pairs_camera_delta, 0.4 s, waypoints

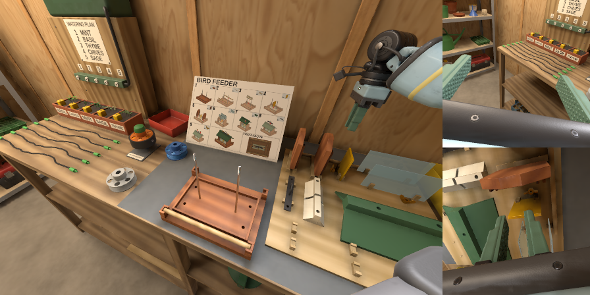R 403 -69 530, -8 86 51, 37 -45 81, 22. L -584 154 30, -45 -47 75, 88 -14 45, 110. Base. Head -16 38. Camera 483, 0 -79 -62

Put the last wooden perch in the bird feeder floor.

R: position x=+29 y=+57 z=+119 rotation rx=+0.0 ry=+2.1 rz=-0.5 grip=-3 | L: position x=+0 y=+0 z=+0 | base forward=+0 left=+0 turn_left=+0.0
